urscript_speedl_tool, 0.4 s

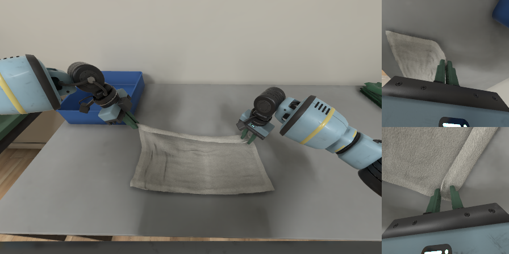R 235 497 373, -4 100 5, -66 -6 75, 23. L -206 398 364, 33 94 5, 4 -7 100, 5. Base. Head 0 49. Camera 518, 0 75 66, 100 0 0

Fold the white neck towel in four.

speedl(in_tool([-0.001, 0.011, 0.000, 0.00, 0.00, 0.00]), a=5) # right
rq_move(224) # right
speedl(in_tool([0.000, 0.000, 0.000, 0.00, 0.00, 0.00]), a=5) # left
rq_move(255) # left
set_base([0.000, 0.000, 0.000])
set_head([0.00, 0.00])
